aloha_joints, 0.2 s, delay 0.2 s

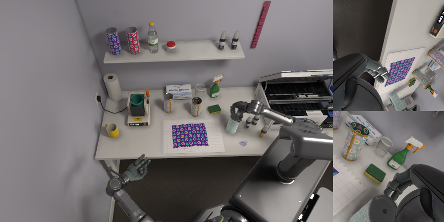R joints -10 48 126 21 -82 52, 448 -519 185, 0 0 -100, 87 -49 0, 65, tips 18 13 148, 29 96 149, 8 96 149, -12 51 67, -26 50 61. L joints 26 19 72 86 -89 92, 649 154 236, -2 -97 24, -10 24 97, 101, tips 18 4 148, 28 -115 149, 7 -115 149, -12 -48 79, -25 -47 71. Torso joints 858. Camera 114 465 1446, 45 -43 -79, -72 -70 -3
[0.449, 0.340, 1.259, 1.503, -1.553, 1.611, 0.88, 0.018, 0.004, 0.148, 0.028, -0.115, 0.149, 0.007, -0.115, 0.149, -0.012, -0.048, 0.079, -0.025, -0.047, 0.071, -0.174, 0.845, 2.198, 0.358, -1.424, 0.910, 0.57, 0.018, 0.013, 0.148, 0.029, 0.096, 0.149, 0.008, 0.096, 0.149, -0.012, 0.051, 0.067, -0.026, 0.050, 0.061, 0.858]

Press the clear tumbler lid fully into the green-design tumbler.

[0.449, 0.340, 1.259, 1.503, -1.553, 1.610, 0.88, 0.018, 0.004, 0.148, 0.028, -0.115, 0.149, 0.007, -0.115, 0.149, -0.012, -0.048, 0.079, -0.026, -0.047, 0.070, -0.176, 0.837, 2.192, 0.351, -1.417, 0.904, 0.44, 0.018, 0.031, 0.147, 0.028, 0.088, 0.149, 0.008, 0.086, 0.147, -0.012, 0.051, 0.067, -0.025, 0.049, 0.061, 0.859]
